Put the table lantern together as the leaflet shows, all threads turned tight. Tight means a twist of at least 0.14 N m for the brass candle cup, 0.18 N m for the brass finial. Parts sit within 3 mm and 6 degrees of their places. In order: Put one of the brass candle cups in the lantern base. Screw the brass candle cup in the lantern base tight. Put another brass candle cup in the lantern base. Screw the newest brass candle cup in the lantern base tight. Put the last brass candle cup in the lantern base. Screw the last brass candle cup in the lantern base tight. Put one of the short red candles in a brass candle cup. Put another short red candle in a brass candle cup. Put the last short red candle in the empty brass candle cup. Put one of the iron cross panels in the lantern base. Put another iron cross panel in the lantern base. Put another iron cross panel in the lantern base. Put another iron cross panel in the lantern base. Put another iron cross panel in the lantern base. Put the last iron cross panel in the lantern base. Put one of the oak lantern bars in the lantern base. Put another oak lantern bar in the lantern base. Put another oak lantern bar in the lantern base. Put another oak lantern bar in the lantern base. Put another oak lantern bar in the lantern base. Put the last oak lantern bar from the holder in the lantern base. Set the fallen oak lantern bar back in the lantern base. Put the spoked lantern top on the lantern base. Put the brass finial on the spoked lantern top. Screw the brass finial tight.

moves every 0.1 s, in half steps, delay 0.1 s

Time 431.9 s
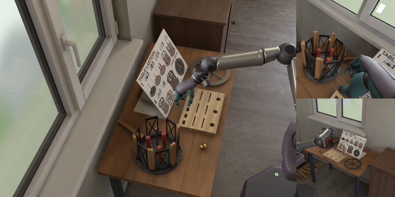C550 R527850538497596474400496497018t515524625i515570625m507543574r490540566l478539560e643797560

R547500653500528500500
R547500653500528500500e545516511
R547498653502528501500e537520510
R547498653502526501500e529522509
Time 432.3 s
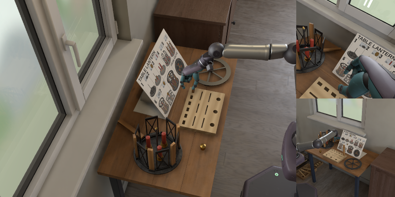C550 R535850566492596474401496514018t515524625i515570625m507543574r490540566l478539560e653799562

R546498648502526501500e521520508
R544500637501524498500e508520507
R535506605501520498500
R523512569500514500500
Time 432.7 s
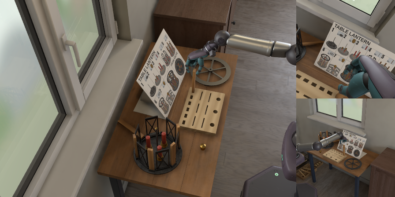C550 R542850591488596476404496529018t515524625i515570625m507543574r490540566l478539560e657803564

R511510532
hold
hold
hold
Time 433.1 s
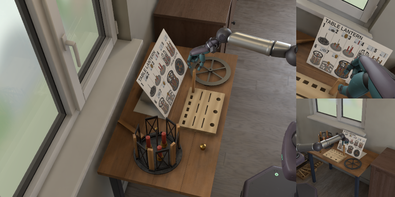C550 R544852598487596477406496534018t515524625i515570625m507543574r490540566l478539560e657805564

hold
hold
hold
R500496496
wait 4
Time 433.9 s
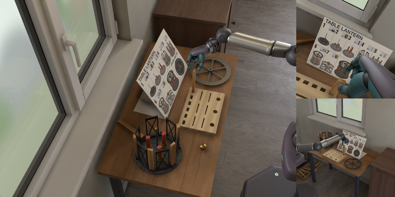C550 R544852598487596477406496534018t515524625i515570625m507543574r490540566l478539560e657805564

R501516498501502498500t500506500i500495500
R500534500
R499548497502502501500t500505500i500495500
R501548498502502501500t500505500i500495500
R501534498t500504500i500495500
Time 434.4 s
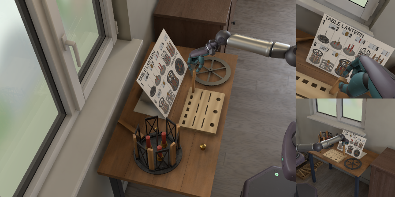C550 R544857598488597477406496534010t515529625i515565625m507543574r490540566l478539560e657806564

Rt500505500i501495500
Rt500505500i501495500
Rt500505500i501495500
R503498497t500501499i500498499
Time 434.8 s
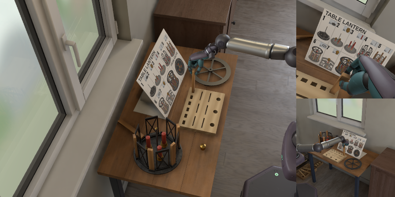C550 R544861598487597478406496535002t515534625i516560626m507543574r490540566l478539560e657808565

Rt500505498i500495498l500500499
Rt500510497i501491497m500500497r500500497l501500497
Rt501512496i502489496
R501492498m500500497r500500497l501501497
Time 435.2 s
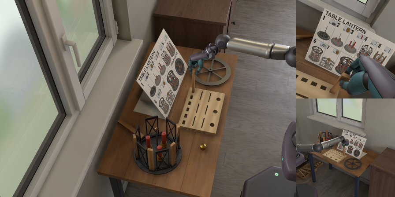C550 R544861598487597478406496535000t515535624i516558625m507543573r490540565l479539559e657808565

R501480498i502489496m500500497r500500497l501501497
R501458498m500500497r500500497e497488497
R501438498t501511497m500500497r500500497l500500498e498480495
R500430496500502500500
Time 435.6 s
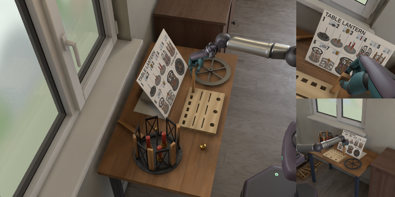C550 R544859598487597478406496535000t515536624i516558625m507543569r490540561l479540555e657807565

R496436488500506500500m500500497r500501497l500500498
R483456466500520500500
R467476440500536500500m500500497l500501498
R451492411500552500500e473388447
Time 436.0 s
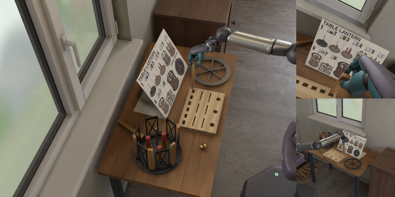C550 R543848596486597478408496539000t515536624i516558625m507543566r490541558l479540553e657800563

R439500391500564500500m500501498r499501499l500501499e435352411
R434502381500570500500e398338374
R433498383499572502500e378356353
R435494383501572503500m500501499r500502499l500501499e374396354
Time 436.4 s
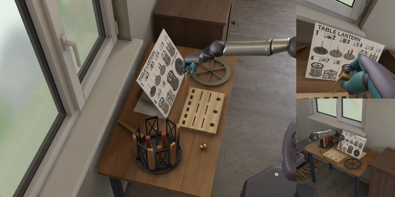C550 R532848579481597484427497568000t515536624i516558625m507544563r490541557l478541551e647777549

R433492385501574503500e376438371
R431494382501576503500e379474390
R430496381501576503500e380504410
R428496381502576501500e377530419
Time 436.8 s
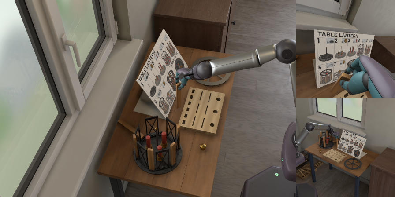C550 R520848559475597494463496593001t515536624i516558625m507545562r490543556l478542550e626763526

R428500379500574500500e373550424
R431508382500572500500e372570426
R437518390500566500500
R455526416501552498500
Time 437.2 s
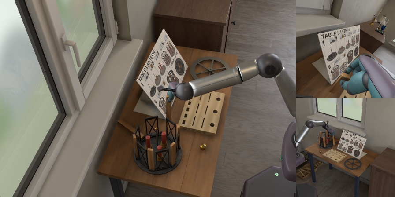C550 R507847539474596506507495600001t515536624i516558625m507545562r490543556l478542550e605769512

R472532444500534500500t502512496
R490524475
R498512493500506500500
R502502501
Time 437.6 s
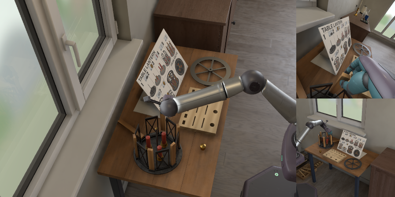C550 R501852528477596513531495595001t515536624i516558625m507545562r490543556l478542550e592780503

hold
hold
hold
hold
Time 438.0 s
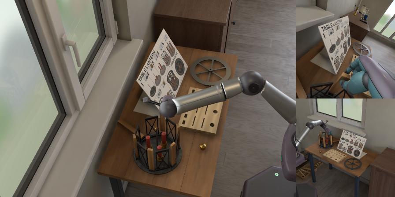C550 R500853528477596513531495595001t516536624i516558625m507545562r490543556l478542550e591781503

R503498503
hold
R502498505
R503498503
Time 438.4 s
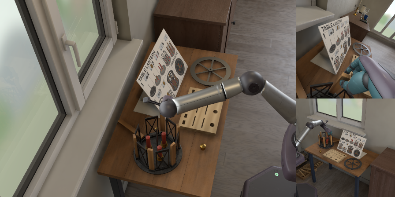C550 R501853528477596513531495595001t516536624i516558625m507545562r490543556l478542550e591781503

hold
hold
R503502499
R501506496
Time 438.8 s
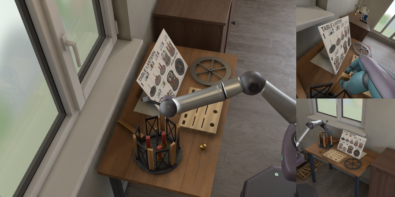C550 R501853528477596513531495595001t516536624i516558625m507545562r490543556l478542550e591781503

R500510494498502499500
R498510493
R498510493
R500510494501500498500
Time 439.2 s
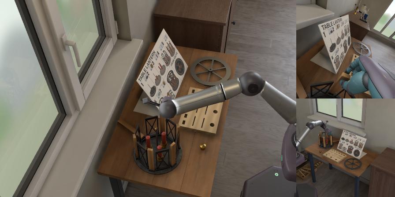C550 R500855527478597512532495595001t516536624i516558625m507545562r490543556l478542550e590782503

hold
hold
hold
R502500501
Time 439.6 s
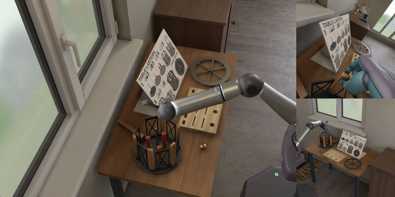C550 R500856526479597513532495595001t516536624i516558625m507545562r490543556l478542550e589783502

R502500501499502502500
R500500500
R500498500500504500500
hold
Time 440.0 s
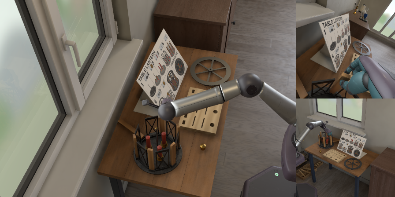C550 R500856526478597513533495594001t516536624i516558625m507545562r490543556l478542550e589783502

R500500500
R502506501
R503508499
R503508499
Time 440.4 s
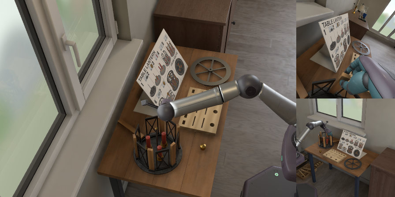C550 R500857526479597513534495594001t516536624i516558625m507545562r490543556l478542550e588784502

hold
R504500501
hold
hold
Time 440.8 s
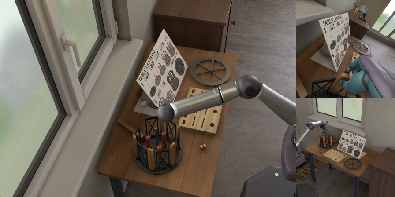C550 R500858526479597513534495594001t516536624i516558625m507545562r490543556l478542550e588785502

R503508503
R504518506
R506520507
R504514506
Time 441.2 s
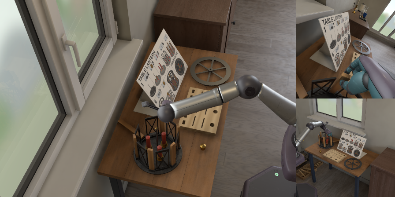C550 R500860526479597513534495594001t516536624i516558625m507545562r490543556l478542550e588785502

R505508504
hold
R504500501
hold
